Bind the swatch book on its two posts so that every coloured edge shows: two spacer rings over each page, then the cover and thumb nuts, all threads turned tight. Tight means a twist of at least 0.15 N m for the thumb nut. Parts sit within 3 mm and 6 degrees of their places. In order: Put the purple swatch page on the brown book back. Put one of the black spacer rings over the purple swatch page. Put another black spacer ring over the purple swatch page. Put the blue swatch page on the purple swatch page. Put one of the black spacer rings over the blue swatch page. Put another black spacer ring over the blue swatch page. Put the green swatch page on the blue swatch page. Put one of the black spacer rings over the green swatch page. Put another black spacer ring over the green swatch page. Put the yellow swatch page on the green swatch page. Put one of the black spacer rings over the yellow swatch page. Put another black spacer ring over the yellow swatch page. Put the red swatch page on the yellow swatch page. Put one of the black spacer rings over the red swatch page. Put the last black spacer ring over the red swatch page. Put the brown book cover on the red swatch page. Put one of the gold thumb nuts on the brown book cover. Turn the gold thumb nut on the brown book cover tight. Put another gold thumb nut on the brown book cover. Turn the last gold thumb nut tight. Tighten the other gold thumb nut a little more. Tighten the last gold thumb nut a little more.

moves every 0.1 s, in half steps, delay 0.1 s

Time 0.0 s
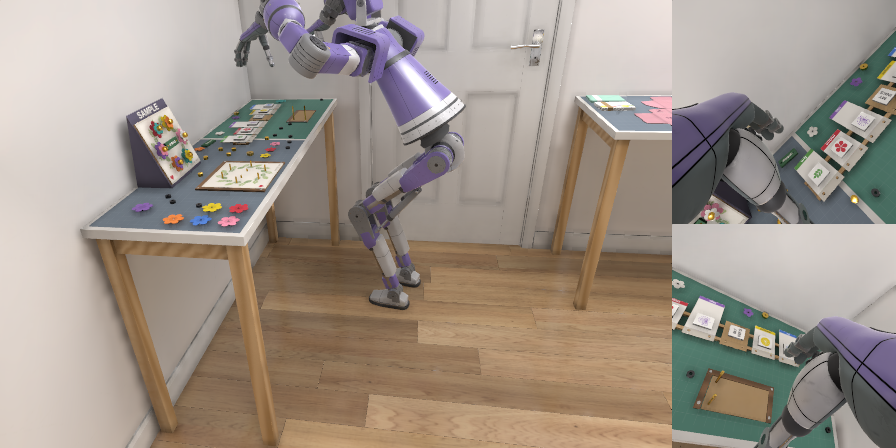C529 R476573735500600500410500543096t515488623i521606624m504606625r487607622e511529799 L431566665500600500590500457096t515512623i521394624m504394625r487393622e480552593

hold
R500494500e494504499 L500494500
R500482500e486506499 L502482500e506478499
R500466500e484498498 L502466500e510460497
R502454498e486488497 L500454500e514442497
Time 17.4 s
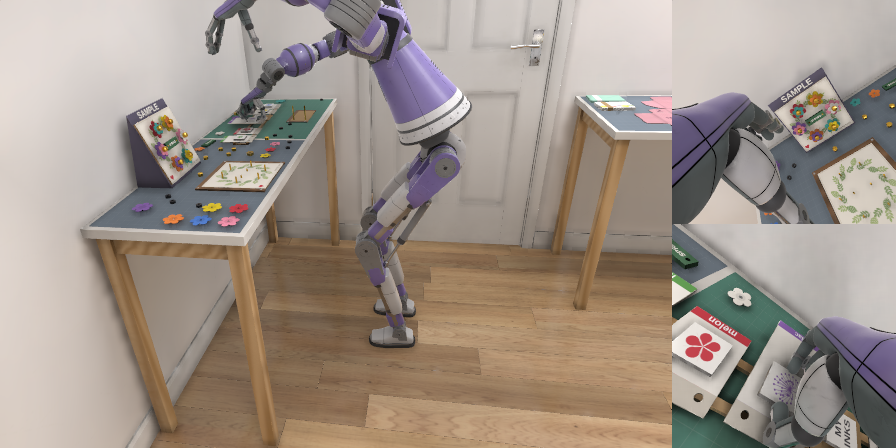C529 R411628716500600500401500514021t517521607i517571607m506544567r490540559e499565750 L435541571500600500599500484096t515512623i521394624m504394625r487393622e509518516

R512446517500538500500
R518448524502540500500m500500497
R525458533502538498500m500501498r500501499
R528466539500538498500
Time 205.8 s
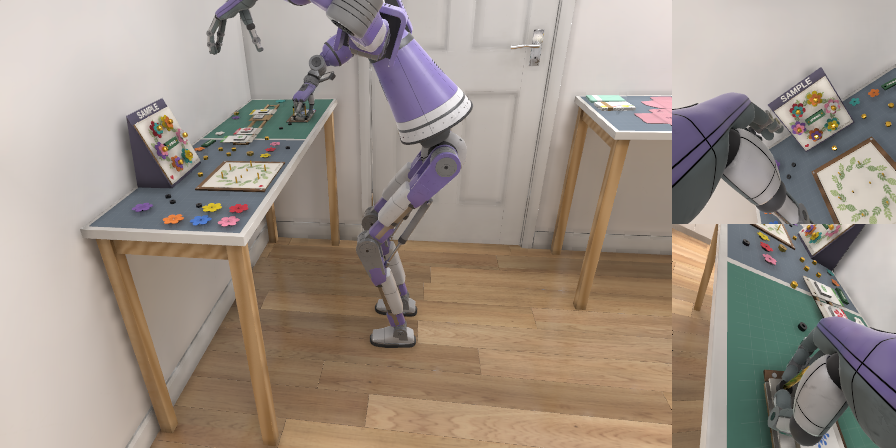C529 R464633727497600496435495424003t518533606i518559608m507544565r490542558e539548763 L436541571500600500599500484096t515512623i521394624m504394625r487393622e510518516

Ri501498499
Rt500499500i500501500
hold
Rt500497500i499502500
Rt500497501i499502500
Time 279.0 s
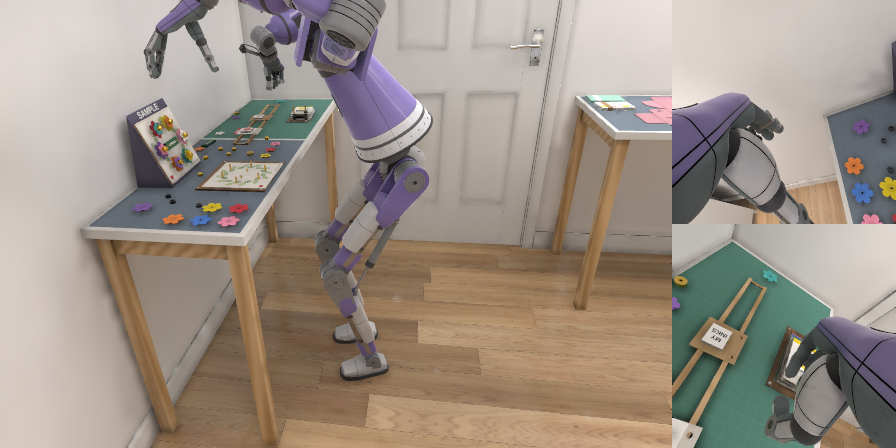C529 R434598707496600494520507598013t518527606i517567608m506544574r490540566e497529718 L421541502500600500599500513096t515512623i521394624m504394625r487393622e508518472

R419484427502466502500
R425484424502466502500
R428486418502466502500
R436488417502466502500
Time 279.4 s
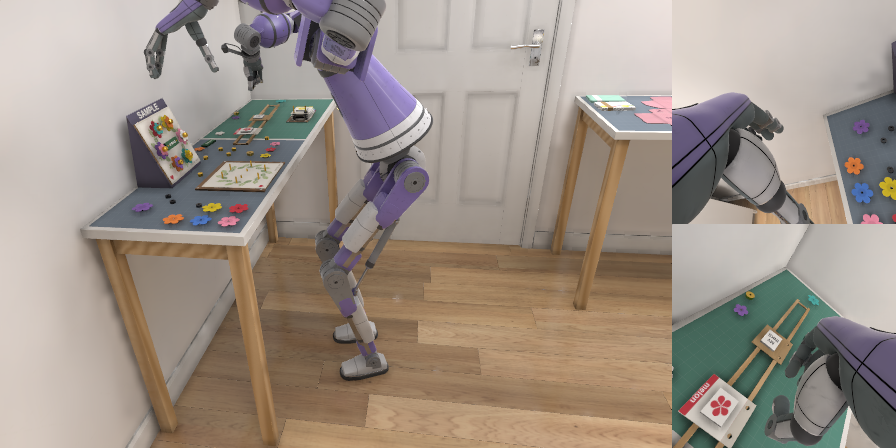C529 R417595691496600495495505600013t518527606i517567608m506544574r490540566e477538719 L421541502500600500599500513096t515512623i521394624m504394625r487393622e508518472

R444490418502468502500
R452492419500472502500e414520473
R455494413500470502500e413504465
R457492407502468502500e410494457
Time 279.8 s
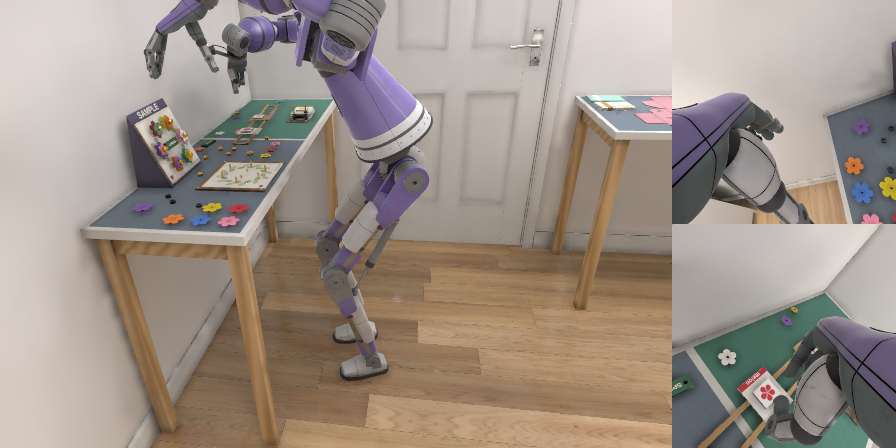C529 R405593674496600495473504596013t518527606i517567608m506544574r490540566e458546715 L421541502500600500599500513096t515512623i521394624m504394625r487393622e508518472

R462498400502466500500e409490448
R470498404502468502500e419484447
R482498438500480502500e453486469
hold
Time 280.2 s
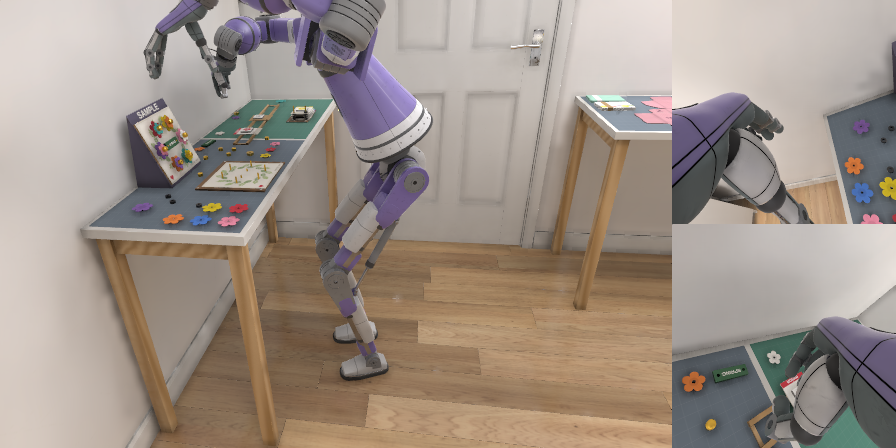C529 R399592655497600496453502588013t518527606i517567608m506544574r490540566e439544705 L421541502500600500599500513096t515512623i521394624m504394625r487393622e508518472

hold
R500502502500500500500
hold
R499500492500496500500
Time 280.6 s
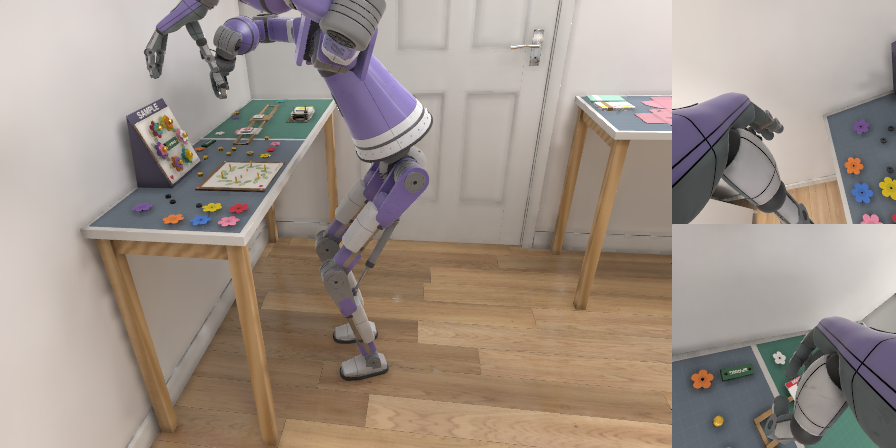C529 R398592653496600495450502587013t518527606i517567608m506544574r490540566e437543703 L421541502500600500599500513096t515512623i521394624m504394625r487393622e508518472

R490500457500486500500e468482475
R481500416502474500500e437462443
R475500393502466502500e428448422
R475500393502466502500e436446419
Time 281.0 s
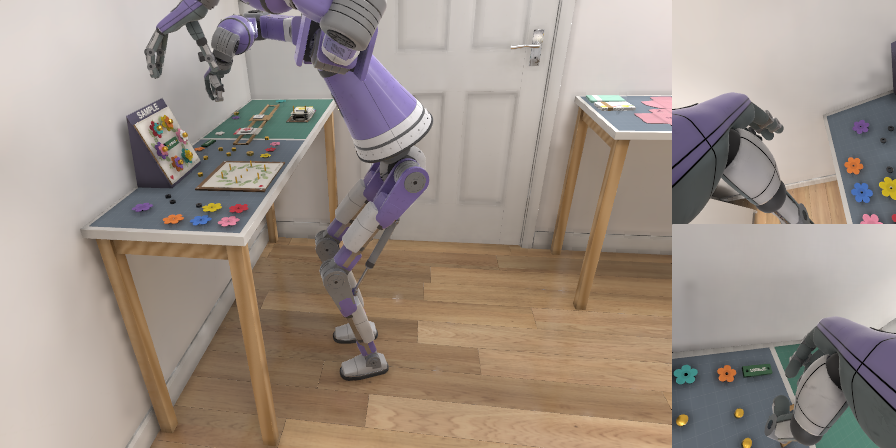C529 R395592641497600496439501580013t518527606i517567608m506544574r490540566e430539697 L421541502500600500599500513096t515512623i521394624m504394625r487393622e508518472

R475500395502466500500e444460422
R475498395502466502500e450480420
R477500395500466502500e458492421
R477502395500466500500e464496424
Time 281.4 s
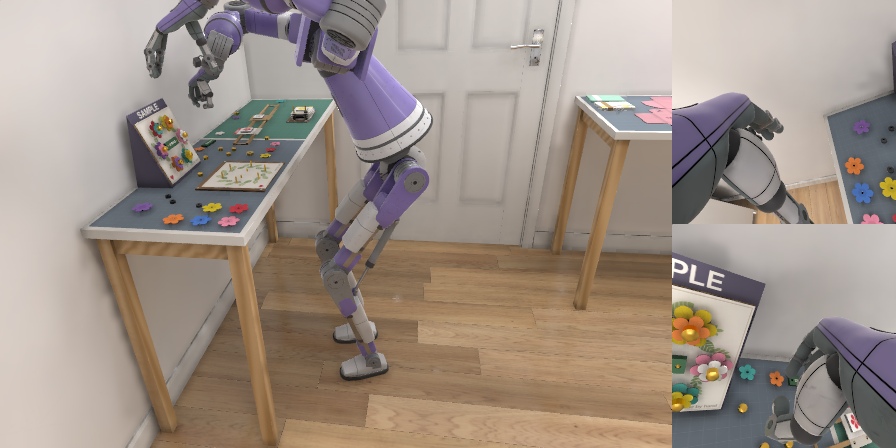C529 R390592619497600497422499562013t518527606i517567608m506544574r490540566e418531680 L421541502500600500599500513096t515512623i521394624m504394625r487393622e508517472

R475498393500466502500e468498420
R475498393500466502500e474498423
R475498393500464502500e479498426
R475498393502464502500e483498426
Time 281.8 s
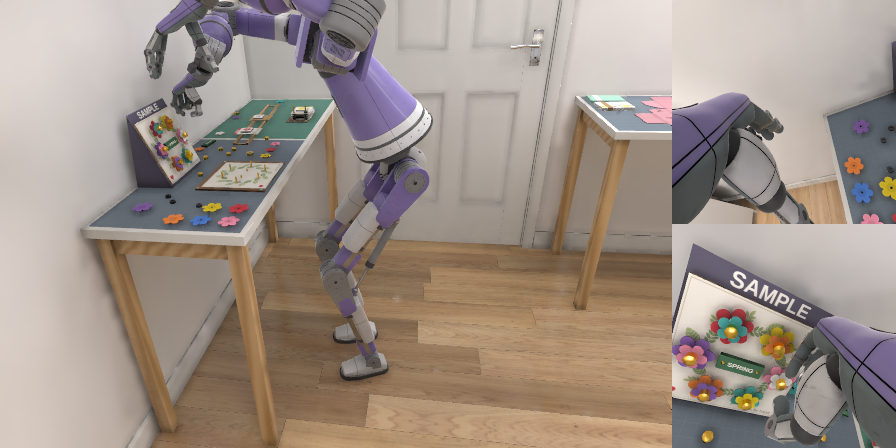C529 R385592596497600497409499541013t518527606i517567608m506544574r490540566e411530663 L421541502500600500599500513096t515512623i521394624m504394625r487393622e508518472

R477504395502466502500e485510426
R475504395500466502500e489518431
R475508395500466502500
R474516399500466502500
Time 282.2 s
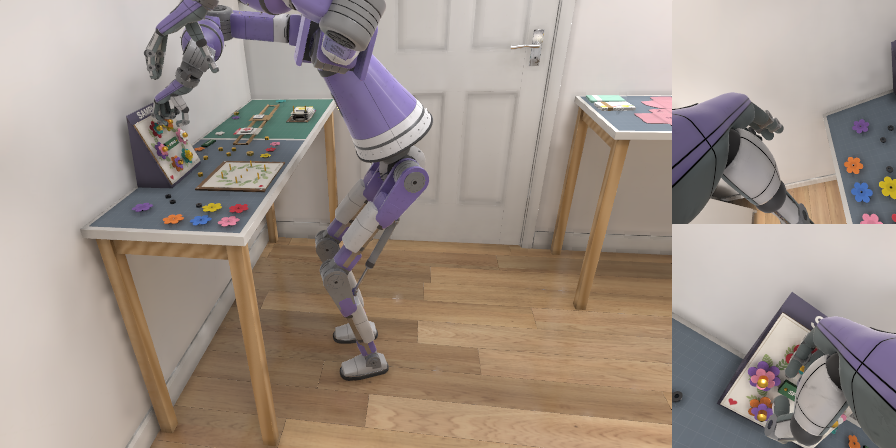C529 R380593576497600498402498520013t518527606i517567608m506544574r490540566e408532647 L421542502500600500599500513096t515512623i521394624m504394625r487393622e508518472

R479546409500466502500
R480566422500466502500
R487588446500466502500e499550466
R493598471500466504500e499550488
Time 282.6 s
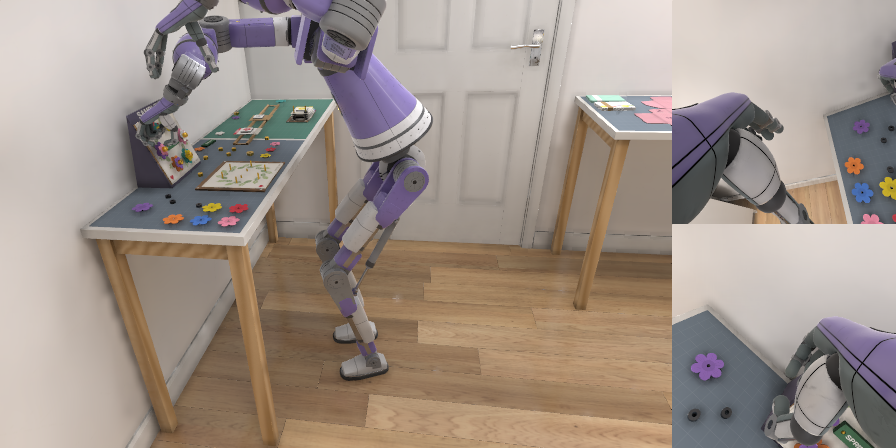C529 R375603555497600498400497492013t518527606i517567608m506544574r490540566e407539633 L421541502500600500599500513096t515512623i521394624m504394625r487393622e508517472

R497608490500466502500e500556502
R498604498500468502500e503556508
R500590504500476502500e504550504
R500570504500486502500
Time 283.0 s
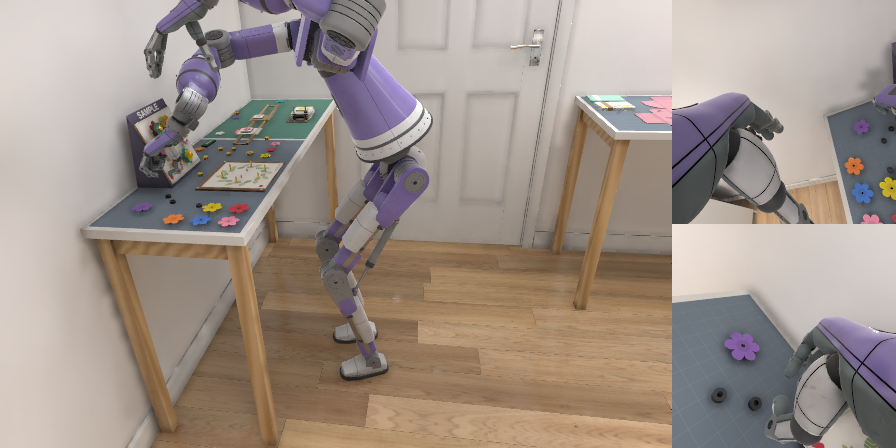C529 R375624552496600498405495469013t518527606i517567608m506544574r490540566e408549631 L421541502500600500599500513096t515512623i521394624m504394625r487393622e508518472

R500538502
hold
R500500502
hold
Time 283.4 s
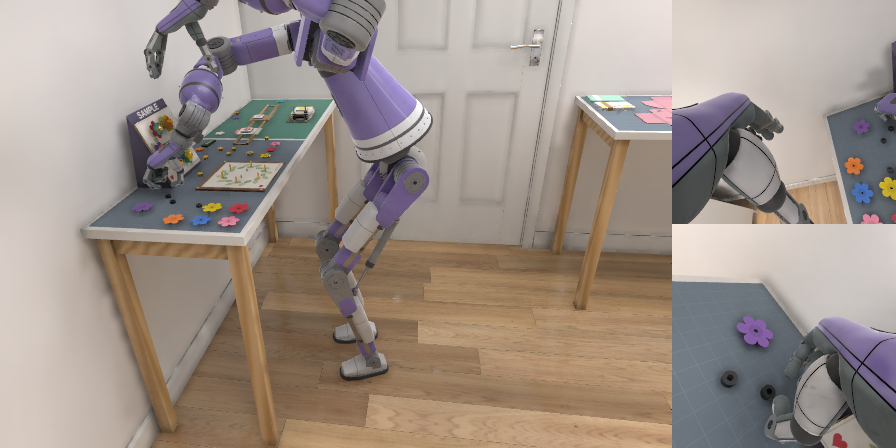C529 R374630552495600498406495465013t518527606i517567608m506544574r490540566e408555632 L421541502500600500599500513096t515512623i521394624m504394625r487393622e508518472

hold
hold
R501508494
R503516488
R503522488
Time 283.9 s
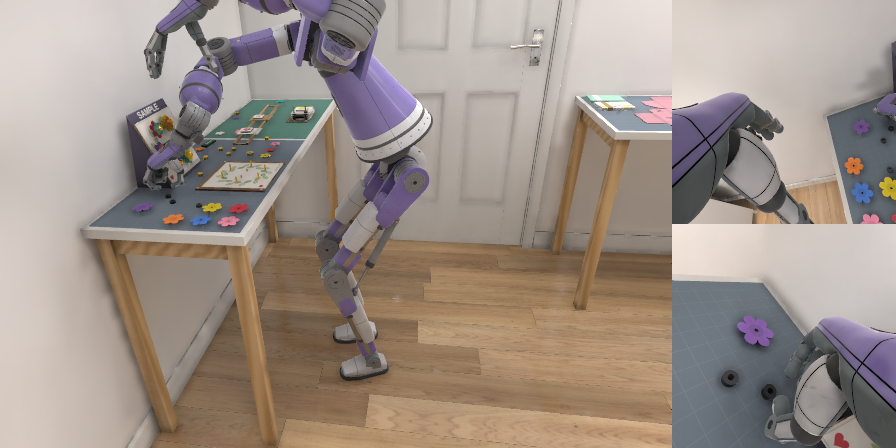C529 R375631552495600498406495465013t518527606i517567608m506544574r490540566e408555631 L421541502500600500599500513096t515512623i521394624m504394625r487393622e508518472

R501524492
R500522496
R500518498
R500510500
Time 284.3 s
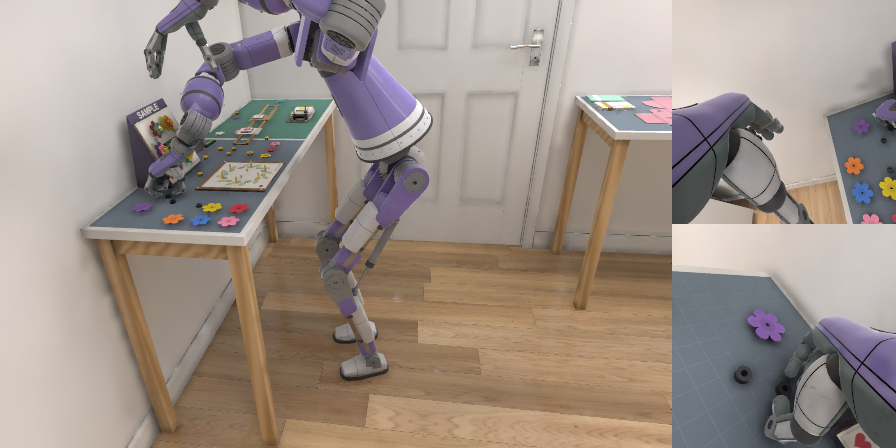C529 R375636550495600498406495466013t518527606i517567608m506544574r490540566e409559629 L421541502500600500599500513096t515512623i521394624m504394625r487393622e508518472

hold
hold
Rt500504500i501495500
hold
Ri501495500
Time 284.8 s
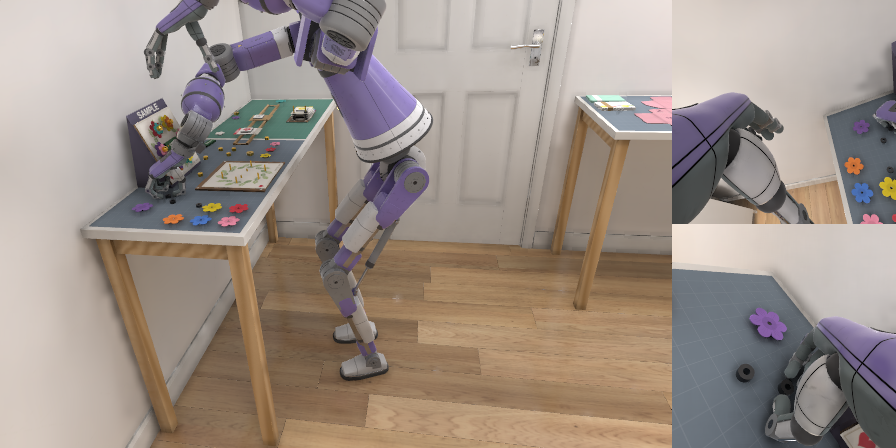C529 R375637550495600498406495465010t517529606i518564608m506544574r490540566e410559629 L421541502500600500599500513096t515512623i521394624m504394625r487393622e508518472

Rt500502500i500495500
Rt500502501i500495500
Rt500502501i500495500
Rt500499500i500499499
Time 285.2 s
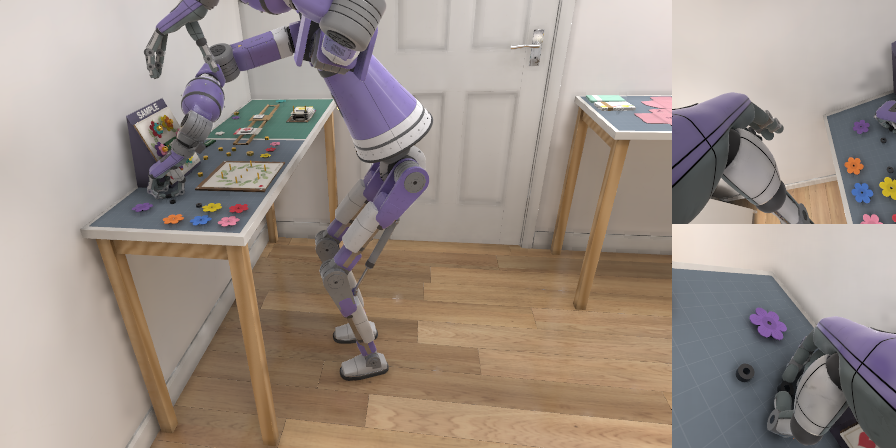C529 R375637550495600498406495466005t517531606i518559608m506544574r490540566e410559629 L421541502500600500599500513096t515512623i521394624m504394625r487393622e508518472

Rt500502499i500498498m500500498r500500498
Rm500500497r500500497
Rt500504499i500496499m500500497
Rm500500497r500500497
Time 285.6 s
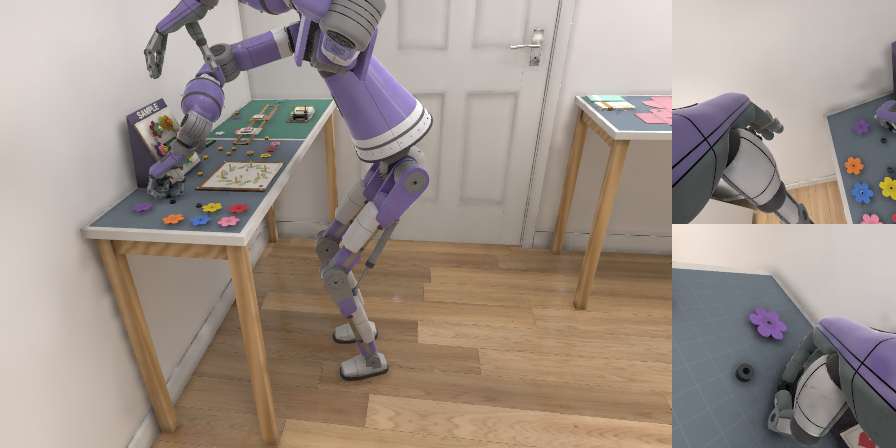C529 R375637551495600498406495466004t518533606i518559607m507544572r490540564e410559629 L421541502500600500599500513096t515512623i521394624m504394625r487393622e508518472

Ri501495499m500500497r500500497
Rm500500497
Rm500500497r500500497
hold
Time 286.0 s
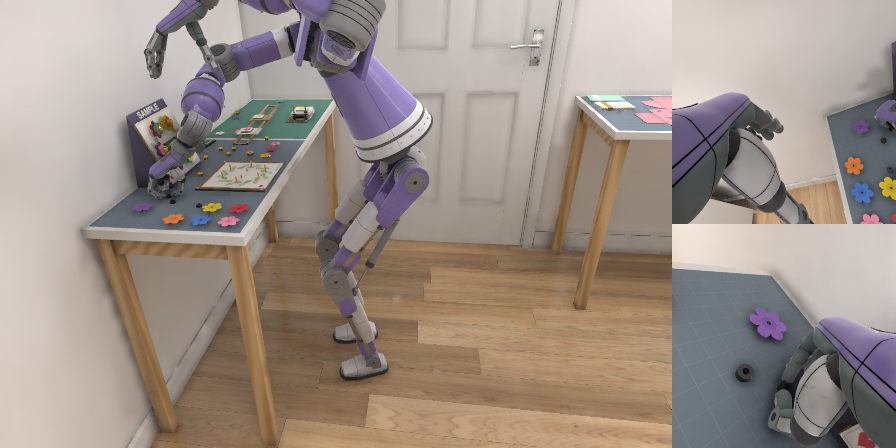C529 R375637551495600498406495466003t518533606i518559608m507544568r490540561e410559629 L421541502500600500599500513096t515512623i521394624m504394625r487393622e508518472

R500500500m500500497r500501498
R500498500
R500492500
R500488500m500501499r500501499
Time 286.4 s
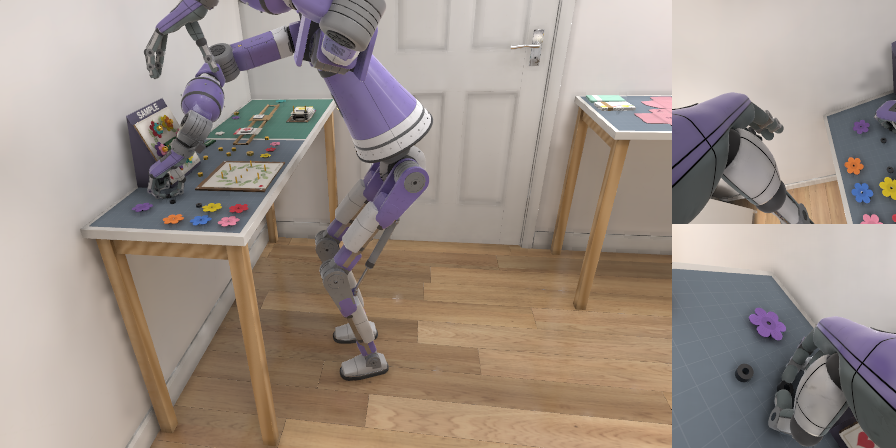C529 R375637551495600498406495466003t518533606i519559609m507544565r490541558e410559629 L421541502500600500599500513096t515512623i521394624m504394625r487393622e508518472

R500482500
R500478500
R500456500500504500500e494468501
R498424500500512498500e492450499
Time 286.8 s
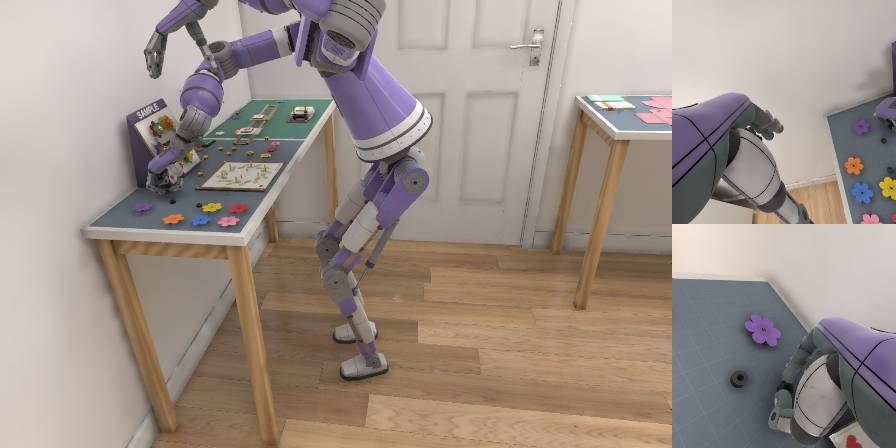C529 R375633551495600498406495465003t518533606i519559609m507545564r490542557e409557630 L421541502500600500599500513096t515512623i521394624m504394625r487393622e508518472

R500398500500518500500e492438499
R502390504500522500500e494438499
R502392516500522500500e497436512
R504394535502522498500
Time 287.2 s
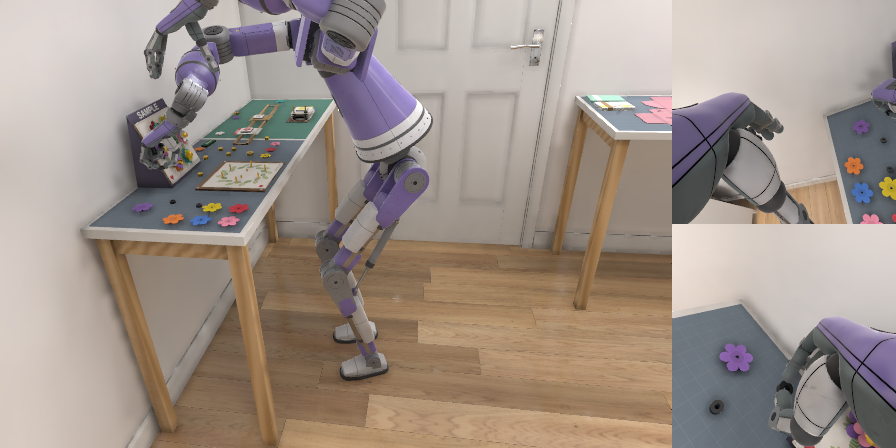C529 R375615551495600498403495476003t518533606i519559609m507545564r490542557e408546630 L421541502500600500599500513096t515512623i521394624m504394625r487393622e508518472

R510416559502522498500
R514438584500522500500
R516462598500522500500e502470579
R517482608500522498500e506480583
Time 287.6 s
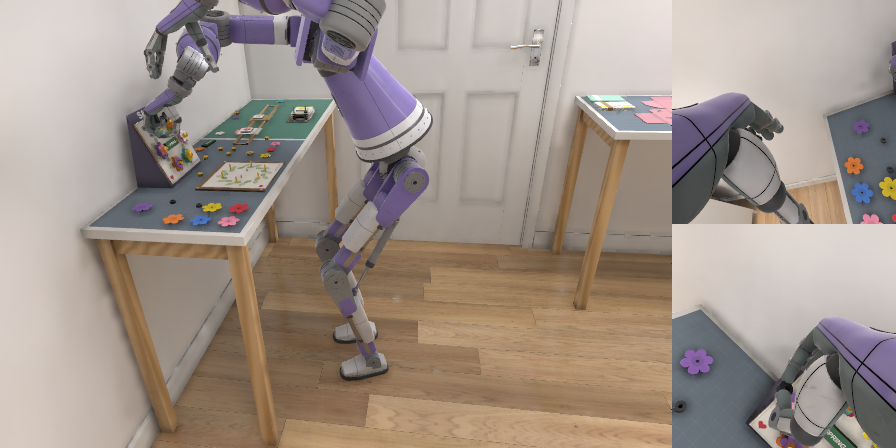C529 R377595565494600499400494494003t518533606i519559609m507545564r490542557e407535640 L421541502500600500599500513096t515512623i521394624m504394625r487393622e508518472

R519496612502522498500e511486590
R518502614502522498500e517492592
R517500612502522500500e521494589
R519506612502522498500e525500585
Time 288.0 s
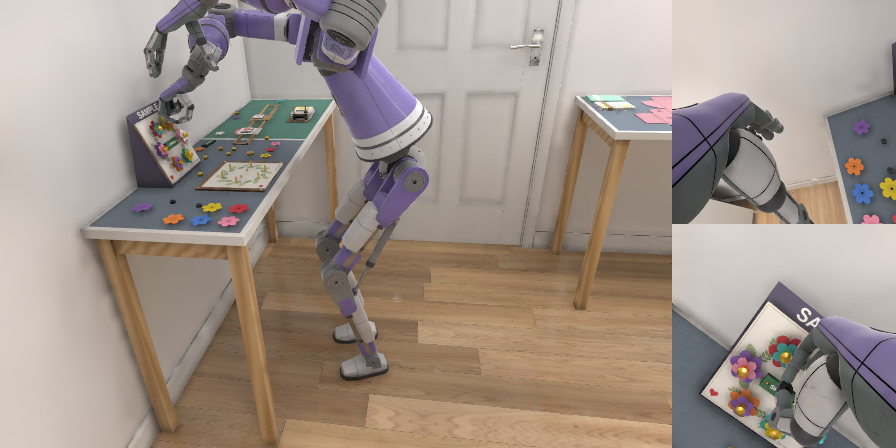C529 R381593588495600500401495510003t518533606i519559609m507545564r490542557e409531658 L421541502500600500599500513096t515512623i521394624m504394625r487393622e508517472

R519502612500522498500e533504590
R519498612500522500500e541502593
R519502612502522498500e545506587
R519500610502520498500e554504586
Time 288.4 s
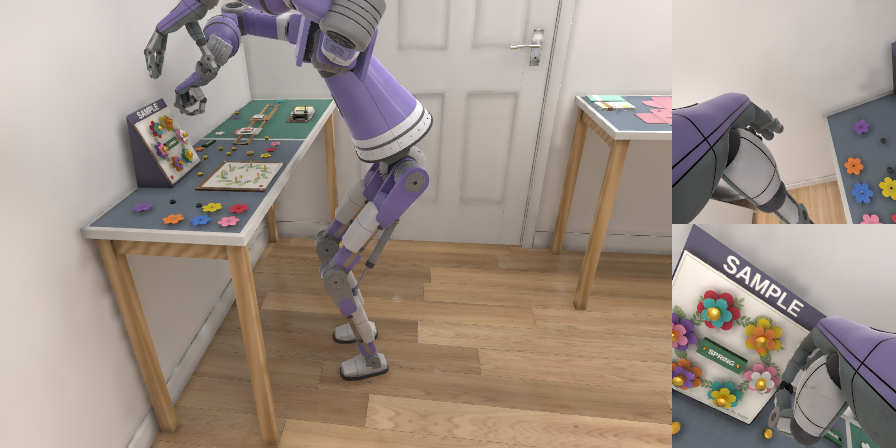C529 R385594612495600500403495525003t518533606i519559609m507545564r490542557e416532677 L421541502500600500599500513096t515512623i521394624m504394625r487393622e508518472

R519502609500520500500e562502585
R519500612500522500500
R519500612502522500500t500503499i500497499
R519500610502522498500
